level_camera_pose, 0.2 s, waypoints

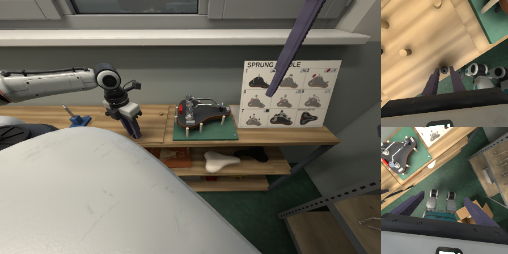R 194 112 152, 0 100 0, 75 0 -67, 128. L -247 428 366, -1 100 0, 90 1 -44, 33. Base. Camera 464, 0 73 69, 100 0 0
R548528288500600500575500433128 L438607341499600500590501456033 B500500500

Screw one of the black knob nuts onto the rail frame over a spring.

R549528288 L438609342499600500590501457033
